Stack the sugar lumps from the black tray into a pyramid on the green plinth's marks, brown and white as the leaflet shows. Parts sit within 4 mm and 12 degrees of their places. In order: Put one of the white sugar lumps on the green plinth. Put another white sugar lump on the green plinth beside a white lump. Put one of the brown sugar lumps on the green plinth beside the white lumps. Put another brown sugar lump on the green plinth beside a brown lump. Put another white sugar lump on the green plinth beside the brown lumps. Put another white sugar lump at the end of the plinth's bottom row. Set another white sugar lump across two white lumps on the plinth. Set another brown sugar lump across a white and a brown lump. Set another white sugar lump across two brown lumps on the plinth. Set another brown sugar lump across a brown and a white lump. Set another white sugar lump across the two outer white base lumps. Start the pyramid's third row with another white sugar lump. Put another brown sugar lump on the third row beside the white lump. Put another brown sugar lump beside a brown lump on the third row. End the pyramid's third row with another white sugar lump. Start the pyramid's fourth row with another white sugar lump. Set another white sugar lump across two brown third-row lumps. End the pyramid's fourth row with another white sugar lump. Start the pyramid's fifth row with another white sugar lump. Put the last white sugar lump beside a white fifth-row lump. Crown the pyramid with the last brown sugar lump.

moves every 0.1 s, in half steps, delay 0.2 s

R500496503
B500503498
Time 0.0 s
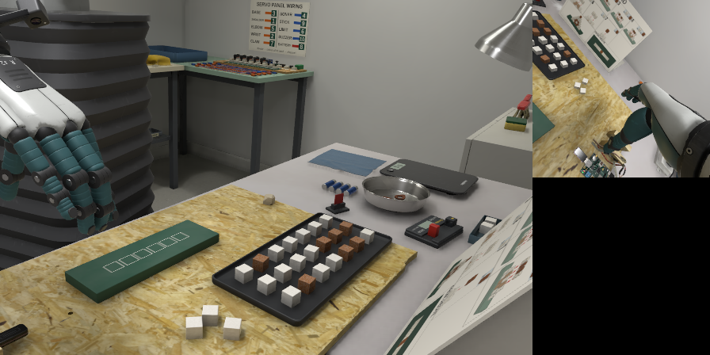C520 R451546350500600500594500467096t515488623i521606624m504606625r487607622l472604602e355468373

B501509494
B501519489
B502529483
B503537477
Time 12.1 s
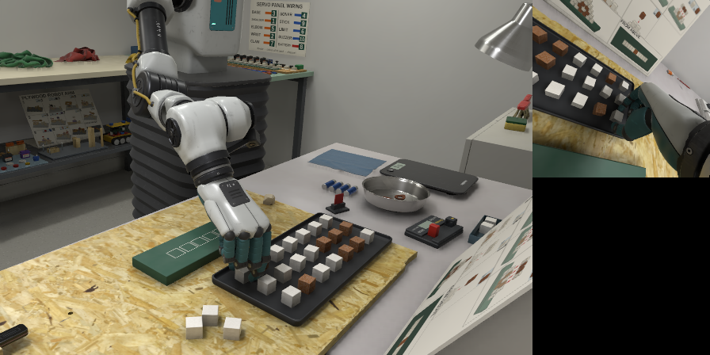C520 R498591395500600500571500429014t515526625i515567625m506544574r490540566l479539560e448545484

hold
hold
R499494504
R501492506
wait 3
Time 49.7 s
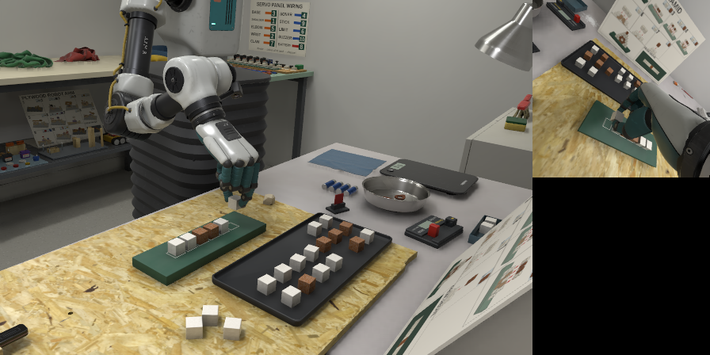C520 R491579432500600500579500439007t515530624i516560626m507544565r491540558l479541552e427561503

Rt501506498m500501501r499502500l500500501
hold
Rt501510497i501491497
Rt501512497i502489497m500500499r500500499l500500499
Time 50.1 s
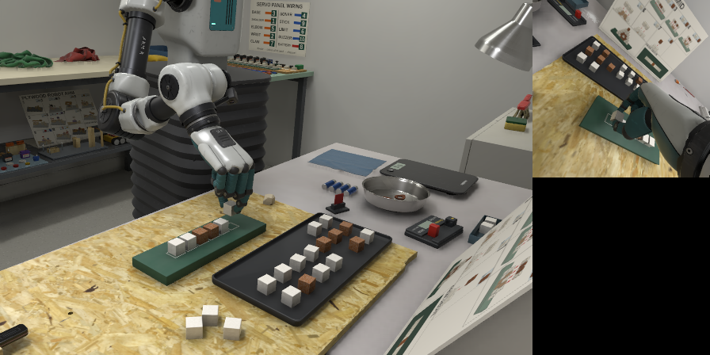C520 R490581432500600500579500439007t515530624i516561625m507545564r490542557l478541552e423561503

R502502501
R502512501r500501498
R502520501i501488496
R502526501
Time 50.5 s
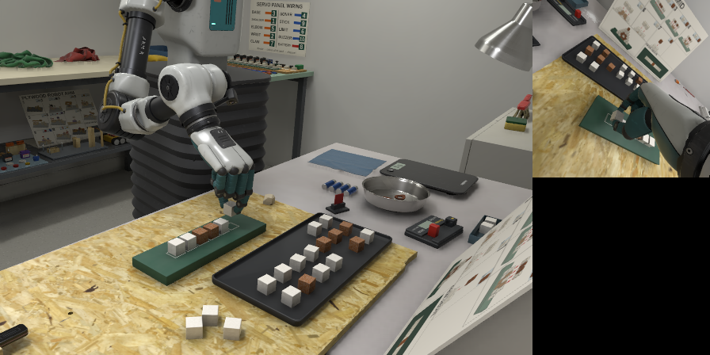C520 R490582432500600500579500439007t516531624i516561626m507545563r490542557l478541551e423561504

R502522501
R500516503t501510497i502490496l500501500
R500508503
hold
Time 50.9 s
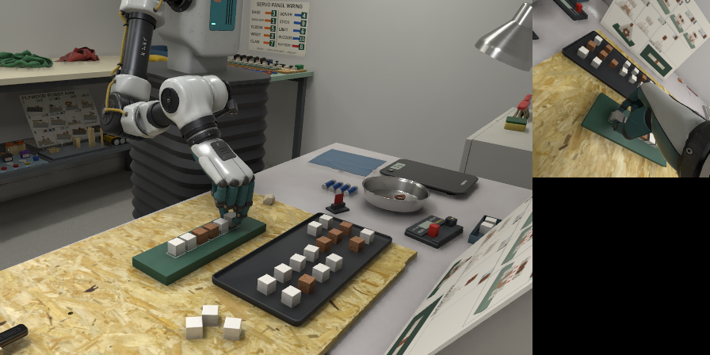C520 R490587432500600500579500439007t516531624i515560626m507545563r490543556l478541551e424562505

Rt500512497i501490497m500500499
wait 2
Rt501506499i501494499
R502496501t501500500i500499500m500500501
Rt500497500i500502500
Rt500496500i500504500
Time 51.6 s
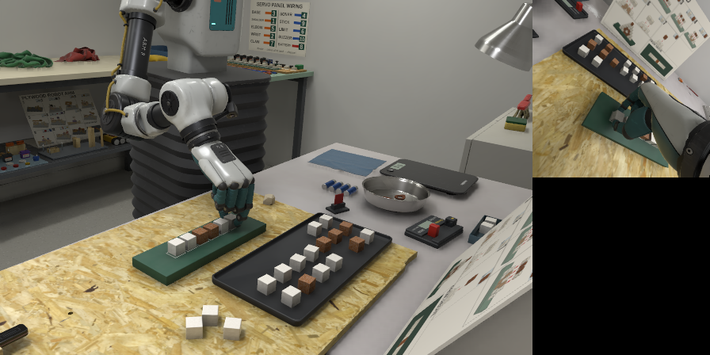C520 R490588432500600500579500439007t515531624i515561625m507545562r490543556l478542551e424563506

R500494503
R500488503i500502500
R500476503i500502500m500501503r500498503l501498503
R503464497i500502500m499500505r500499503l501497504
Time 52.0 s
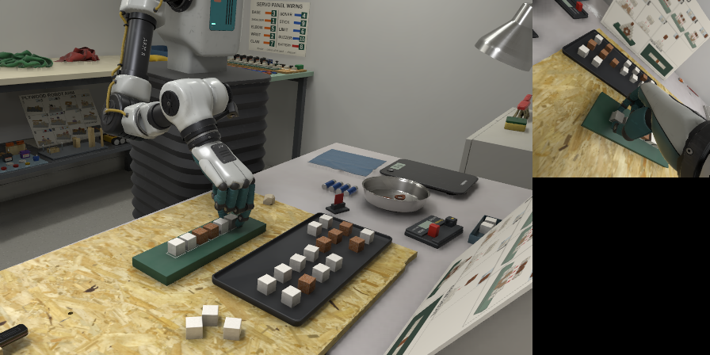C520 R490588432500600500579500439013t515527624i516564625m507545563r490543556l478542551e424563506

R510452475i500503500m499499504r500498506l500499504
R520450447500502500500m499499507r500499503l501498503
R529462420500504500500m500499505r500500502l501498503
R536478405500506500500m500501503r500498503l501499503
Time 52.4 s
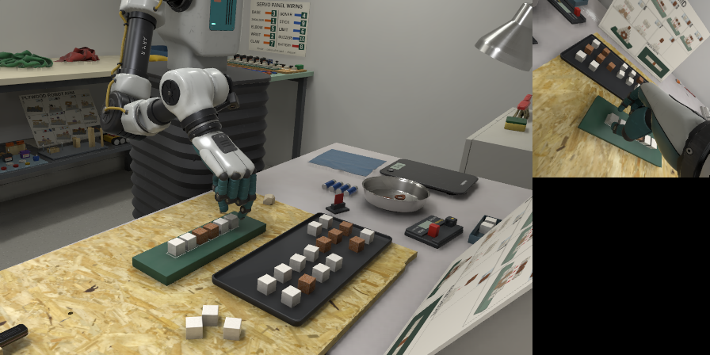C520 R491582430500600500579500439014t515526624i516567626m506545567r490542559l478540554e425561503

R540492398499506502500m500500502r500498503
R538500400497506500500m500500502r500499503
R536506408498506499500r500500502l500500501
R531510414497506500500l500500501
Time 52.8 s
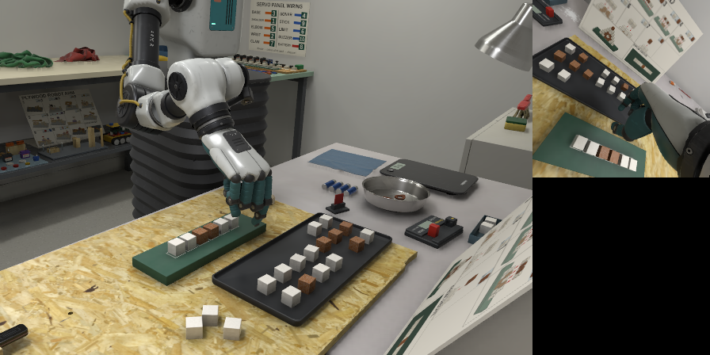C520 R498577412500600501577501436015t515526624i516568625m506544572r490540564l479539558e439553491

R528514428497504500500m500500501r500501501
R524520442
R514522465497502500500
R506522487
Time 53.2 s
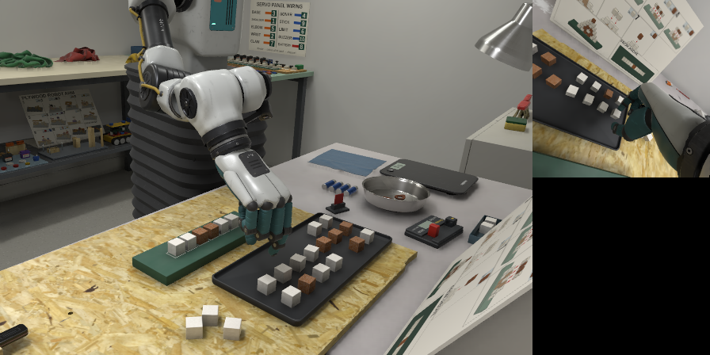C520 R505580394500600501575501434015t515526624i516568625m506544574r490540565l478539559e454539481

R501514498
R500504503
hold
hold
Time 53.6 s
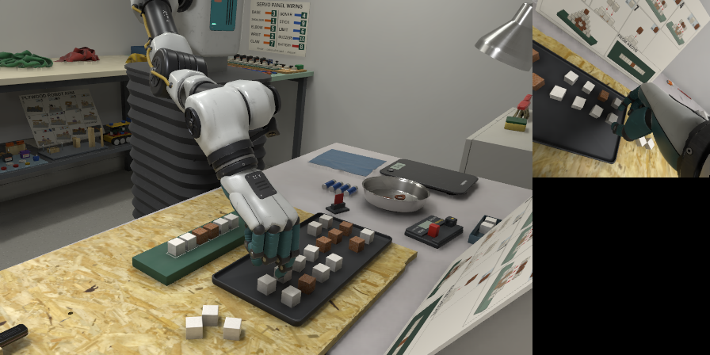C520 R506585389500600501574501433015t515526624i516568625m506544574r490540566l478539559e459533478

R499510504
R499524504
R499528504
R499522504
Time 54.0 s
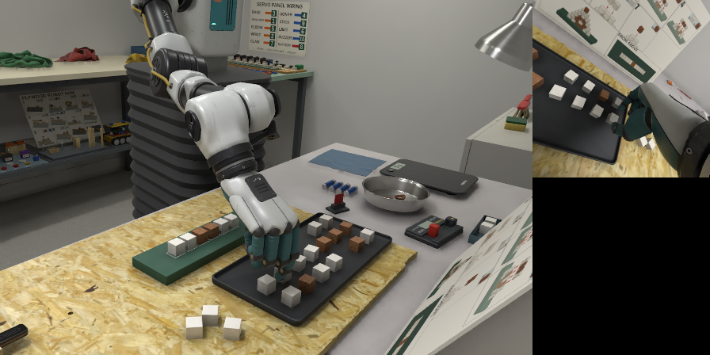C520 R506586389500600500574500433015t515526624i516568625m506544574r490540566l478539559e459533478

R497510503
hold
hold
R499496504
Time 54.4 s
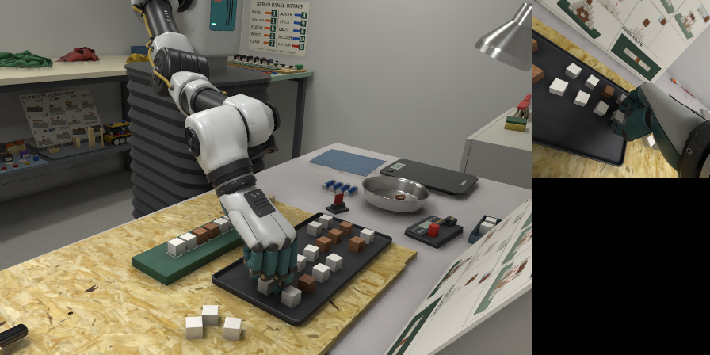C520 R506591389500600500574500433015t515526624i516568625m506544574r490540566l478539559e460532478

hold
Rt500505500i500495500
hold
R500496503i500495500
Rt499500500i500499500
Rt500504499i500495499m500500499
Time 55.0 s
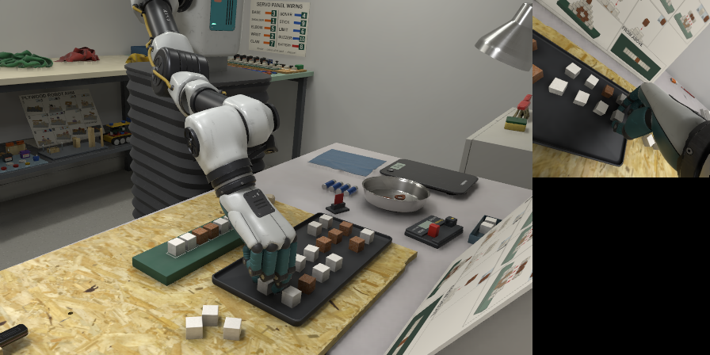C520 R506591389500600500574500433009t515530624i516564626m506544574r490540566l478539559e459532478

Rt501509497i501491497m500500497r500500497l501501498
R499488504t501512497i501488497
R499474504m500500497r500500497l501501497
R491456508498500499500m500500497r500500497l501500498
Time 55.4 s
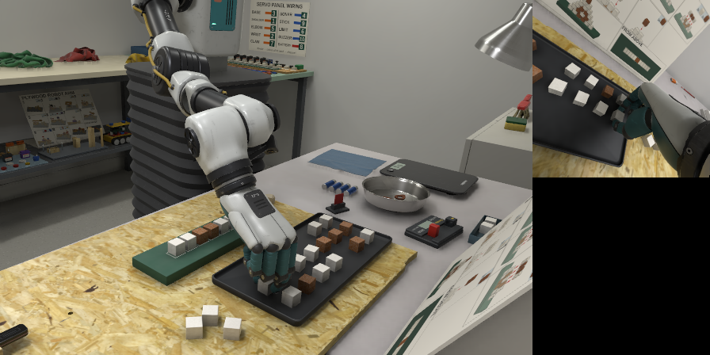C520 R506591389500600500574500433006t515531624i516562625m506544573r490540564l479539558e460532478

R478438518i502490496m500500497l500500498
R456436529500496500500m500500497r500500497l500500498
R436442540500494500500m500500497r500500497l500500498
R421456549501494498500
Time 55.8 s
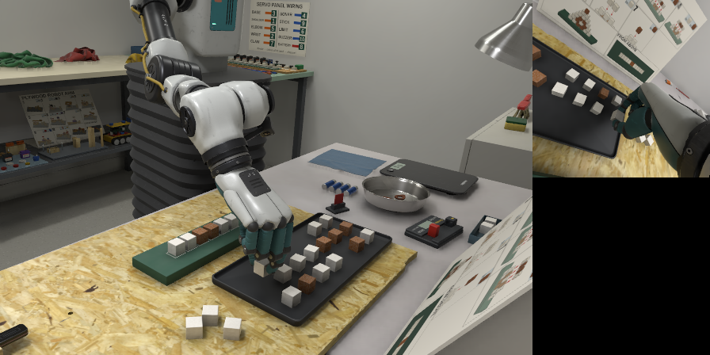C520 R504582391500600499574499433006t515532624i516561625m506544569r490540561l479540555e456536479

R414466554503494500500i501490497m500500497r500501497l500501498
R414472554503494500500
R418480552503494500500m500500497l500501498
R425490547
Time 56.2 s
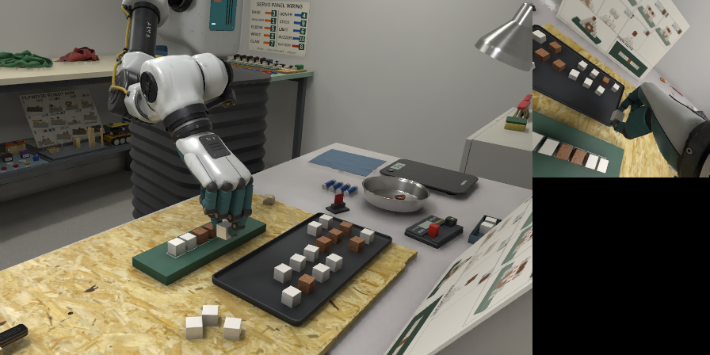C520 R488574400500600499577499436006t515532624i516561625m507544566r490541558l479540553e436546483

R439500540500496500500m500501498r499501499l500501499
R457510530
R479516516
R492514506
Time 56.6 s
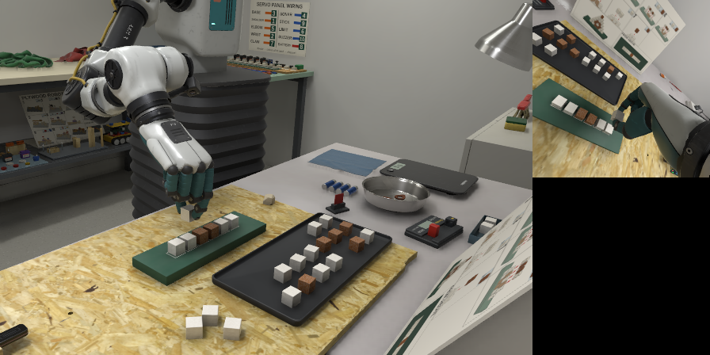C520 R474574408500600499579499439006t515532624i515562625m507544563r490542557l478541551e413547486

R499508502503500500500
hold
hold
hold
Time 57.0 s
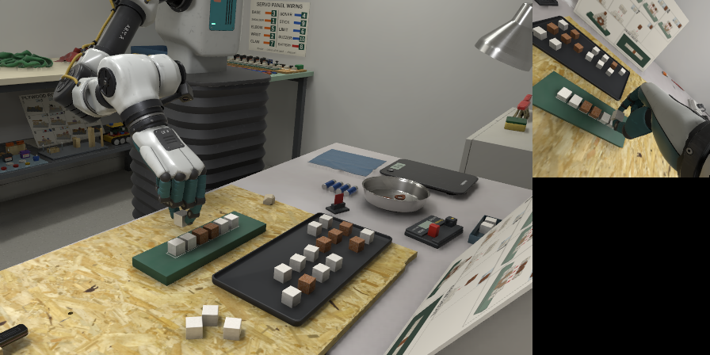C520 R472576409500600500579500439006t515532624i515562625m507545563r490542556l478542551e408546488

R500506503
R500516503
R500524503499498502500
R499524502
R499518502
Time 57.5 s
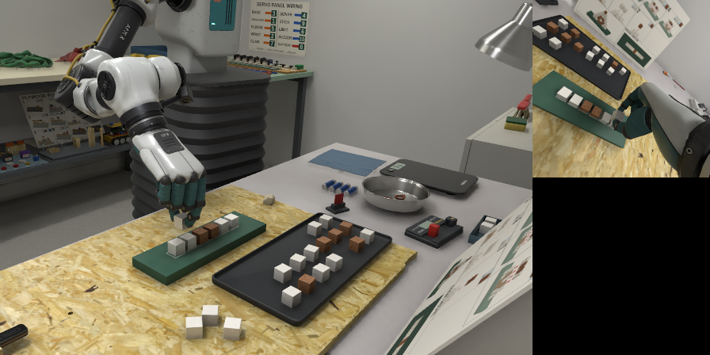C520 R472578409501600500579500439006t515532624i515562625m507545563r490542556l478542551e409547488

R500512503
R500504503
hold
hold
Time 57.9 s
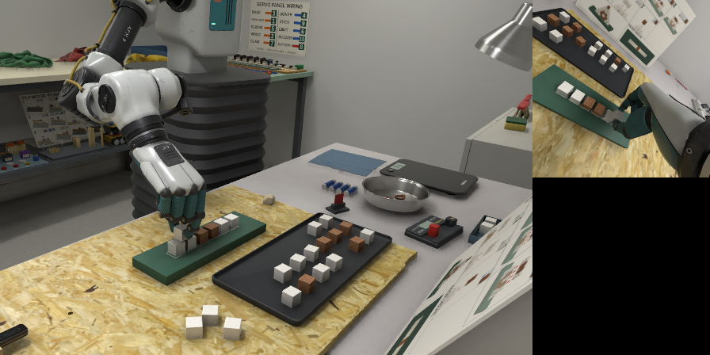C520 R472583409500600500579500439006t515532624i515562625m507545563r490542556l478542551e410548489

Rt500505499i501495499
R500496503t500499500i500499500
Rt500498500i500502500
Rt500496500i500504500
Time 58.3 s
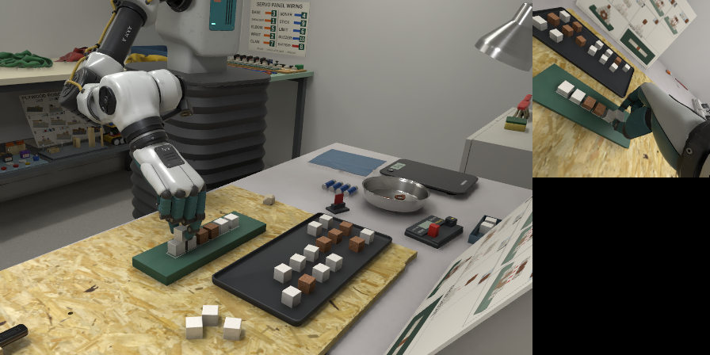C520 R472583409500600500579500439007t515532624i515562625m507545563r490542556l478542551e410549489

R500494503
R502488501i500502500
R502474501t500498500m500499505r500498503l501498502
R506460502i500501500m500499506r500498506l500499503
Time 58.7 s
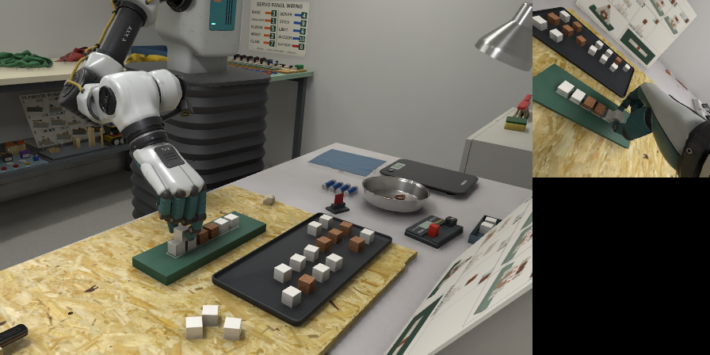C520 R472583409500600500579500439012t515528624i515565625m507545563r490542556l478542551e410549489

R532452508500502500500m500500506r500500505l501498506
R564454516500506500500m500500503r500500503
R595472523500506500500m500500502r500500502l500500503
R606490525500508500500m500500502r500500502l500500502
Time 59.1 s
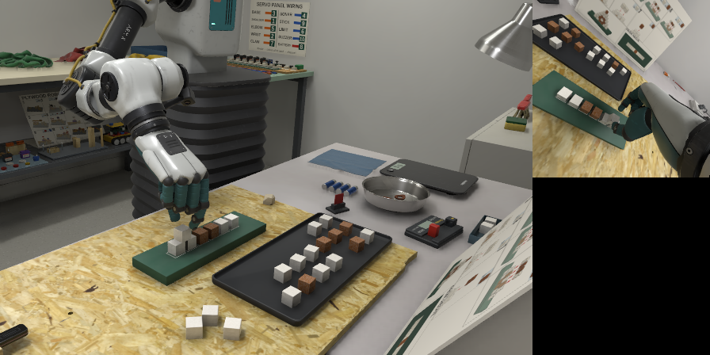C520 R474577409500600500579500439014t515527624i515567625m507544568r490540561l478540555e411548488

R615502527500508500500m500500502r500500502l500500502
R613508526500508500500m500500502r500500502
R613510526499506502500m500500502r500500502
R613512526499506502500m500500502
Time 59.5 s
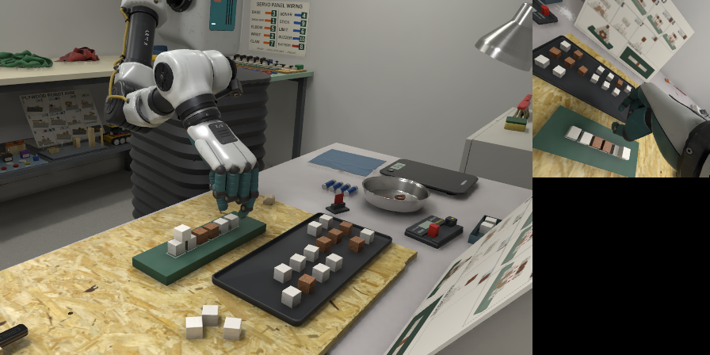C520 R494574414500600500576500435014t515527624i516567625m507544571r490541564l478540558e435554491

R611514526500506500500m499500502
R602518524500508500500
R582522520m500500501
R563526518497504500500m500500501
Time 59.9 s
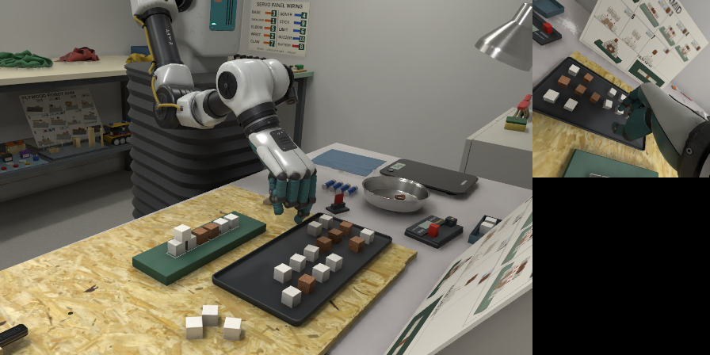C520 R517577418500600501573501432014t515526624i516567625m507544573r490540565l478539559e458553498

R535526511
R518522507
R503512503
hold
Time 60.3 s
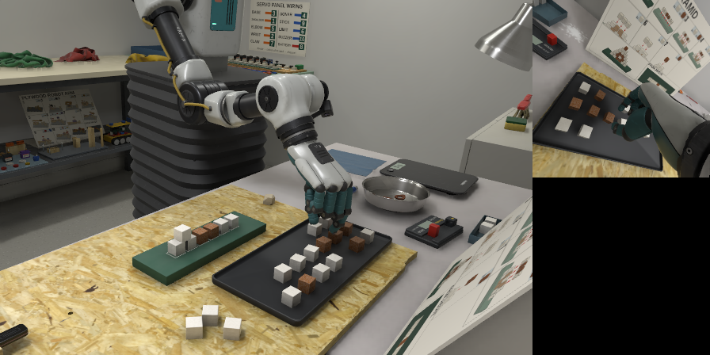C520 R531583421499600500571501429014t515526624i516567625m506543574r490540566l478539559e469550502

hold
hold
R500510503
R500522503501498498500
R499528504
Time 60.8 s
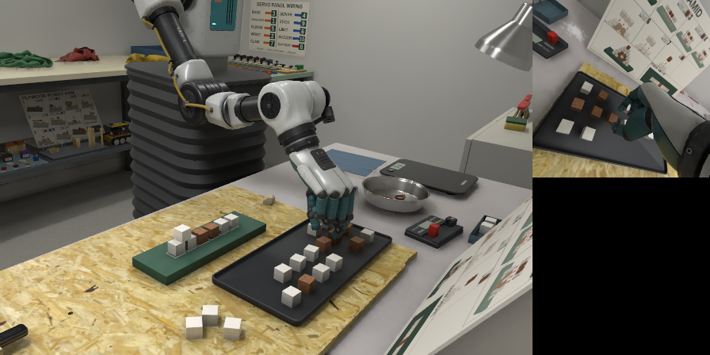C520 R531585421500600500571500429014t515526624i516567625m506543574r490540566l478539559e469550502

R499520502
R500512503
R500502503
hold
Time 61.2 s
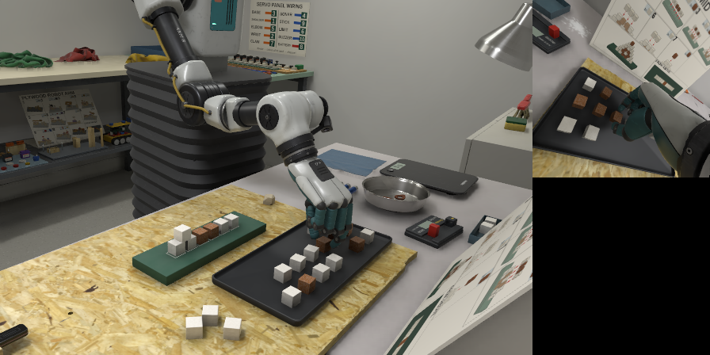C520 R531590422500600501571500430014t515526624i516567625m506543574r490540566l478539559e468551502

hold
Rt500505500i499496500
R500498503
Ri500496500
Rt500499500i500499500
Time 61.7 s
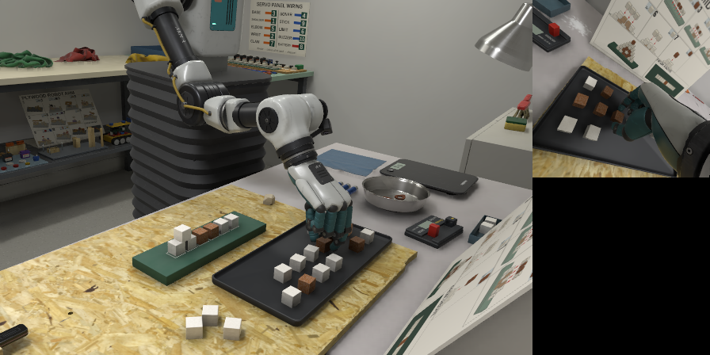C520 R531591422500600500571500430013t515527624i515567625m506543574r490540566l478539559e468551503

Rt501504499i501495499m500500499
R499494502t501508498i501491498m500500497r500500497l501500498
R499482502t501511497i502489497
R496464502500498500500m500500497l501500497
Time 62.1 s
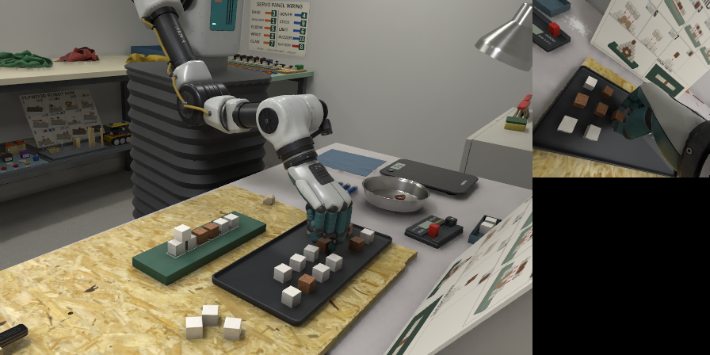C520 R531591422500600500571500430008t515530624i515564625m506543574r490540566l478539559e468551503

R479444501t501511497i502490497m500500497r500500497
R454434496500496500500i501490497m500500497l501500498
R425440490500494500500m500500497r500500497l500500498
R405452490500492500500m500500497r500501497l500500498
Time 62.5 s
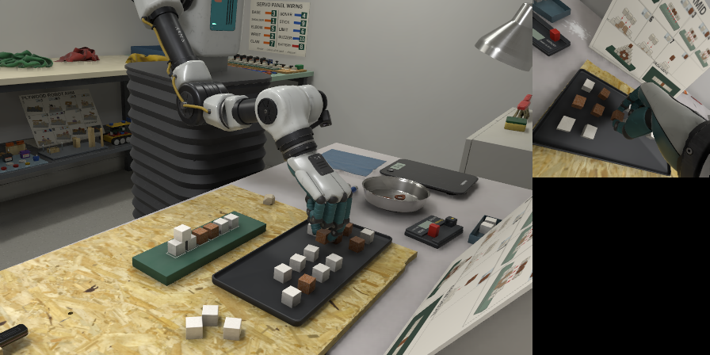C520 R530585422500600501572500431006t515532624i516562625m506544570r490540562l479540556e468551502

R392466487500492500500
R391474488500492500500m500500497r500501497l500501498
R389478487500494500500
R389480487500494500500
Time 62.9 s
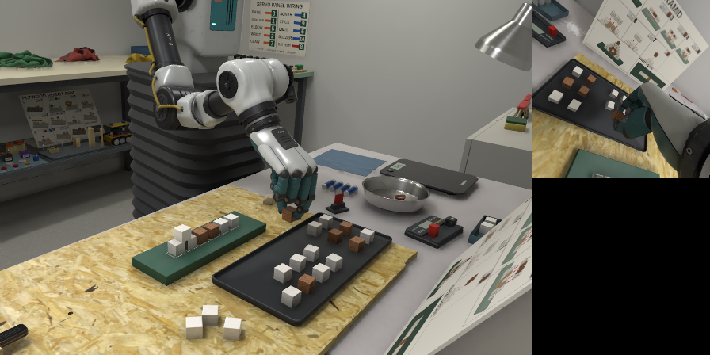C520 R512576419501600500575499434006t515532624i516562625m506544567r490541559l479540554e453554497

R395484486500494500500m500501498r500501498l500501498
R402490490502492501500
R417498491
R435506494
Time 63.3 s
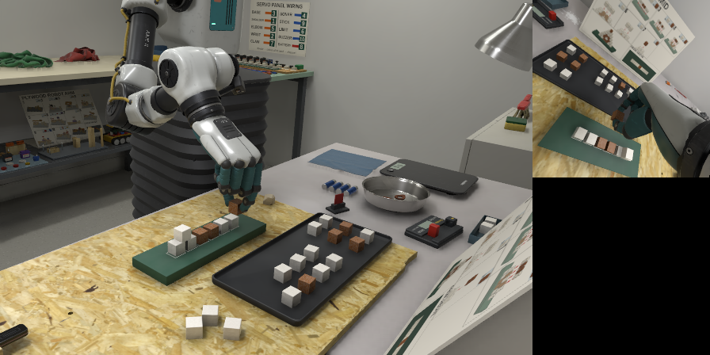C520 R491573416501600499578499437006t515532624i515562625m506544564r490541557l478541552e429554491

R461514497500498500500
R483516499
R496512502
hold
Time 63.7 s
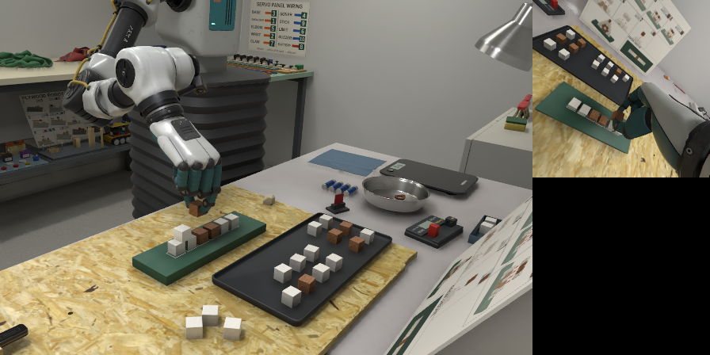C520 R477574414500600500580500439006t515532624i515562625m506545563r490542556l478541551e411549489

hold
hold
R499506502500502500500
R500518503
R500526503
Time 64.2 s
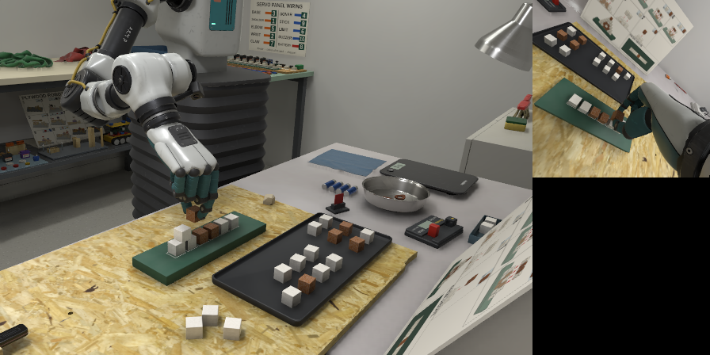C520 R476576414500600500580500440006t515532624i515562625m506545563r490542556l478541551e411549489

R500526503
R499520504
R499512504498502499500
R500504503
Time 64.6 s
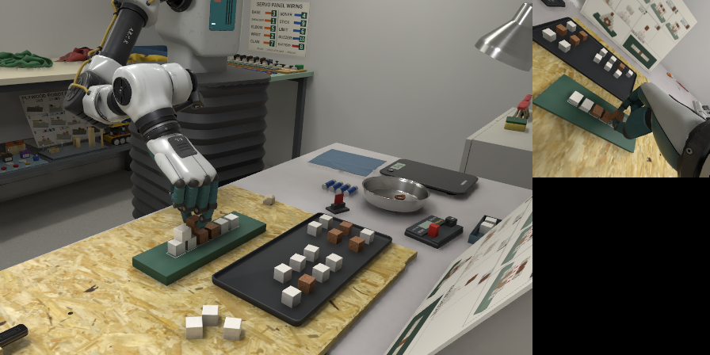C520 R476581414500600500579500439006t515532624i515562625m506545563r490542556l478541551e411551491

hold
hold
Rt501505499i501495499
R499498502t501500500i500500501
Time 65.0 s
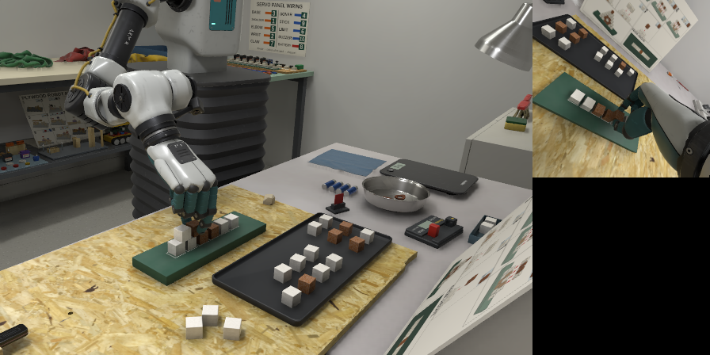C520 R476583414501600499579499439006t515532624i515562625m506545563r490542556l478541551e411551492

Rt500498500i500502500
R500498503t500496500i500504500
R502494501i500503499
R502488501
R500476503t500498500m500499505r500500503l500500503
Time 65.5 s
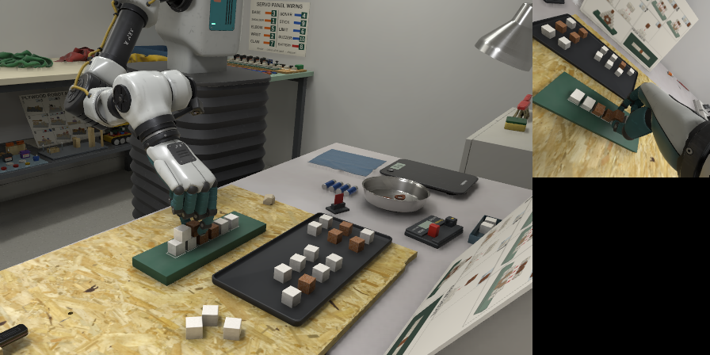C520 R476583414501600500579499438011t515529624i516565625m506545563r490542556l478541551e411551492

R504466501i500501500m500498507r500499504l500499503
R522456492m500499509r500498507l501498506
R546456481500504500500r500500505l501499504
R571470470502506501500r500500503l500500503
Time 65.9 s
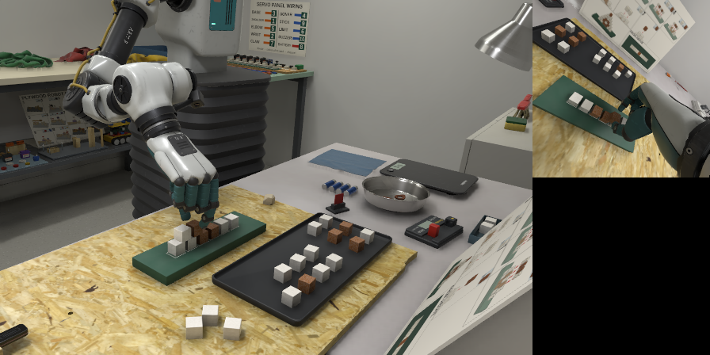C520 R477579414501600500579499438013t515527624i516567625m506543568r490541559l478541554e411550491

R586492462500506503500m500500502r500500502l500500502
R595508459499506502500m500500502r500500502
R594516461499506502500
R584520463500506500500r500500502l500500501
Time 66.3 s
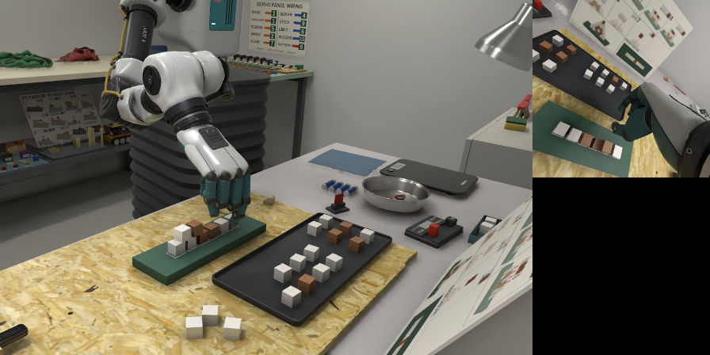C520 R491575407500600501577500436013t515527624i516567625m506543573r490541563l478540558e430550487

R576522467497506500500
R560526474497506500500
R545528483l501499501
R523526491
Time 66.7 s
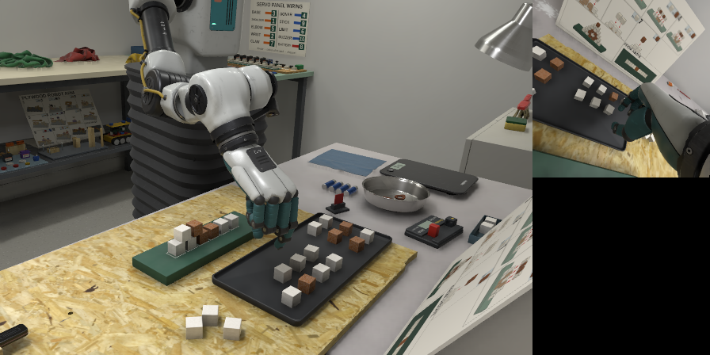C520 R508580399500600501574501433013t515527624i516567625m507543574r490541566l478540559e453544485

R510522498
hold
hold
hold
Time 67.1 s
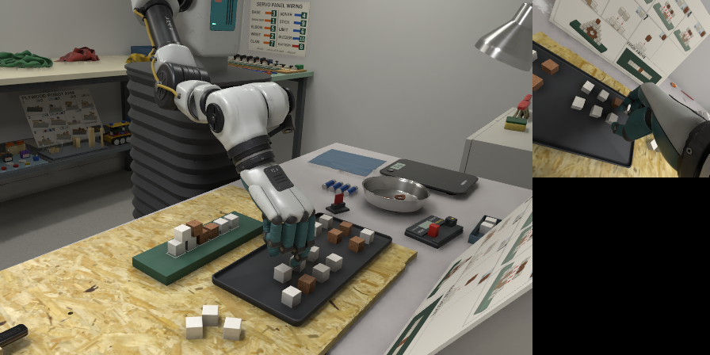C520 R513585397500600501573501432013t515527624i516567625m507543574r490541566l479539560e460540484

hold
R499510504
R499522504
R497528503
R497520503498502499500
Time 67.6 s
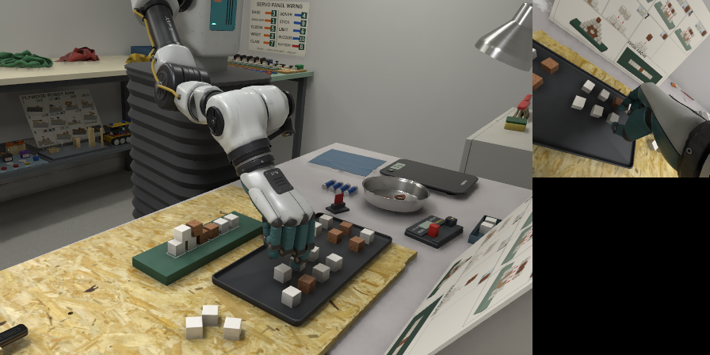C520 R513587397500600500573501432013t515527624i516567625m507543574r490541566l479539560e460540484

hold
R499502504
hold
hold
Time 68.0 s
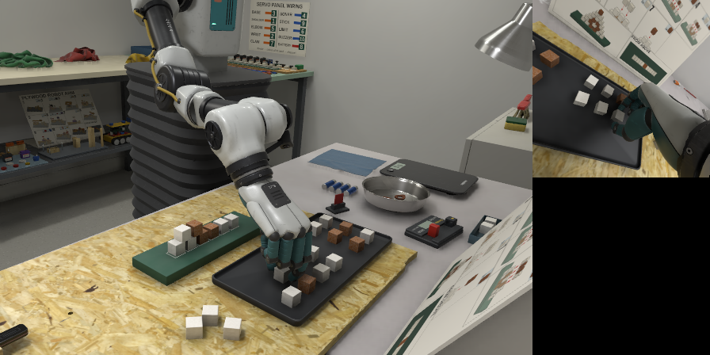C520 R512591397500600500573500431013t515527624i516567625m507543574r490541566l479539560e459541485

hold
R500496503t500504500i500496500
R502496501
hold
R502496501t500503500i500496500
Rt499500500i500499500
